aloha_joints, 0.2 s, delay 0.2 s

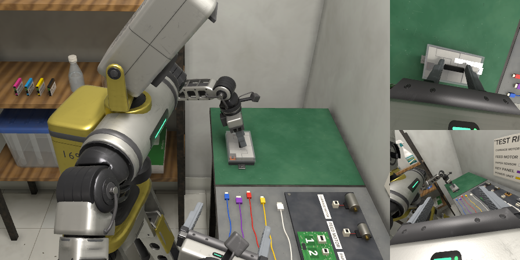R joints 16 49 23 118 -46 89 -31, 319 -226 342, 4 98 -17, 99 -6 -12, 110. L joints -44 37 40 138 -134 86 21, 250 416 30, 33 9 -94, 27 -96 0, 50. Torso joints 436. Base. Camera 375 -684 880, -21 77 -60, 96 26 1
[-0.770, 0.642, 0.697, 2.412, -2.337, 1.509, 0.371, 0.45, 0.284, 0.847, 0.403, 2.059, -0.800, 1.557, -0.536, 1.00, 0.436, 0.000, 0.000, 0.000]

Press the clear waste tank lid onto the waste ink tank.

[-0.752, 0.680, 0.786, 2.457, -2.249, 1.600, 0.397, 0.73, 0.284, 0.846, 0.402, 2.059, -0.801, 1.557, -0.537, 1.00, 0.436, 0.000, 0.000, 0.000]
